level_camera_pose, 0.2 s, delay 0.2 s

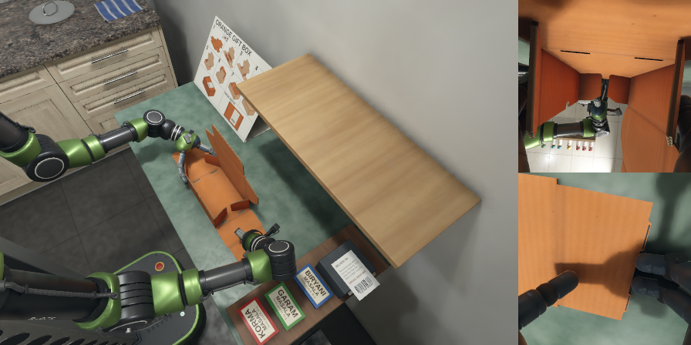R -11 919 288, -8 98 19, 72 19 -66, 48, tips 0 -32 130, 12 35 132, -12 31 131. L -191 880 557, 49 44 -76, 84 0 54, 126, tips 0 80 143, 12 -68 147, -12 -68 145. Base. Camera 925, 1 85 53, 100 -1 0
R497730322492598519572519434048t500500500i500500500m500500500 L452720389549544424584500554126t500500500i500500500m500500500 B500500500

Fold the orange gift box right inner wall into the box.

R497727322494590543575532442045t500500499i500493498 L452721389549544424584500554116t500486505i500520504m500510502
